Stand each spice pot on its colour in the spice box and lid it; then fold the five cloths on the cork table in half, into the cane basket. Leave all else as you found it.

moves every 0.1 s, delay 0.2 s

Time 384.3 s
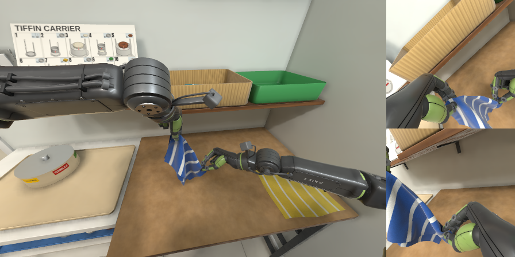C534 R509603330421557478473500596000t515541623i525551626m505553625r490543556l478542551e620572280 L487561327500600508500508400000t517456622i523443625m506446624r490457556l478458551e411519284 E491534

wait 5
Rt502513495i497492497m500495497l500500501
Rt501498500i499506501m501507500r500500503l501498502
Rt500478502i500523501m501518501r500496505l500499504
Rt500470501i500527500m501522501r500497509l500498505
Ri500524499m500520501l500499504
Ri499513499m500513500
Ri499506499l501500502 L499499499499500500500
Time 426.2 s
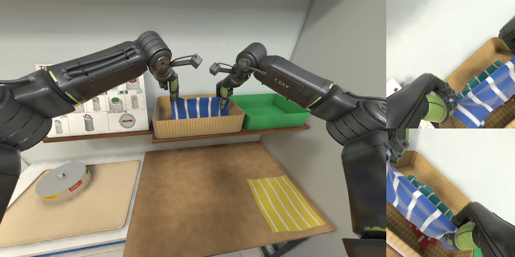C535 R529561380500600501472499596000t515538625i524549625m505548626r490543556l478542551e589538307 L481549375500598522500522402000t517456622i524443625m505448624r490457556l478458551e423527293 E491534

R498506506497500499500 L497511510
R498506506497500499500 L497512511500500500500
R498506507497500499500 L497511513
R498506507497500499500 L497512513499500500500
R498505507497500499500 L497511513
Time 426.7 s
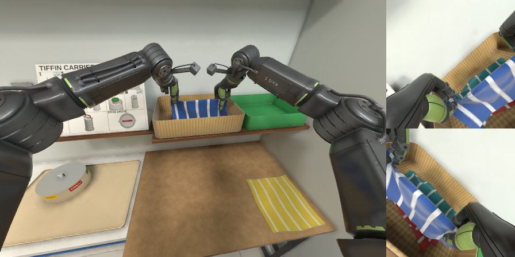C535 R528565384502600494472507596000t515538625i524549625m505548626r490543556l478542551e584539310 L480556383500598521500521402000t517456622i524443625m505448624r490457556l478458551e426531295 E491534

R498505507498500499500 L497510512
R498504508499500499500 L497509512
R498504507 L497509512500500500500
R498504507 L497509511
R498504507500500500500 L498508511499500500500
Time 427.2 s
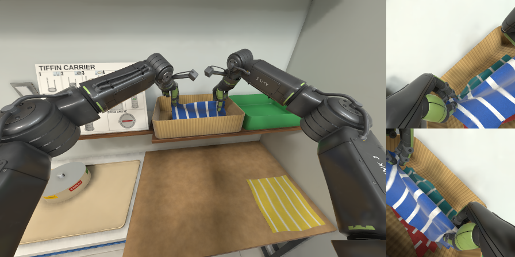C535 R528568389503599490472511595000t515538625i524549625m505548626r490543556l478542551e578539312 L479561390500598519500519402000t517456622i524443625m505448624r490457556l478458551e431536298 E491534

R498503507499500500500 L498507510
R498502506 L498506509
R498501505 L497504508
R498501504 L497504507
R499501504 L497504506
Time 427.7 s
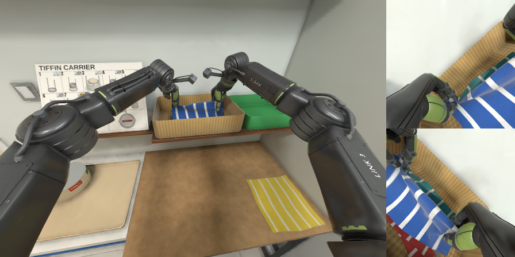C535 R527571393503599488472512595000t515538625i524549625m505548626r490543556l478542551e573540314 L478566396500598518500518402000t517456622i524443625m505448624r490457556l478458551e438539299 E491534

R499501504 L498503505
R498500504 L498502505
R498500503 L498502504
R499500502 L498502504
R499500502 L498501503
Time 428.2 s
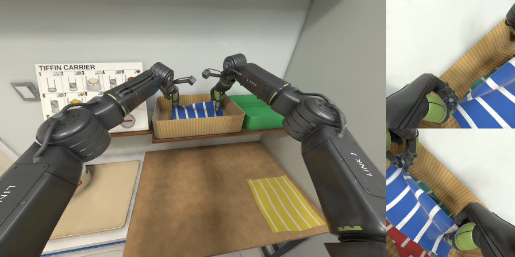C535 R526572396503599489472512595000t515538625i524549625m505548626r490543556l478542551e569540315 L478568401500598518500518402000t517456622i524443625m505448624r490457556l478458551e443541300 E491534

L498500500
hold
L498499497
hold
hold
hold
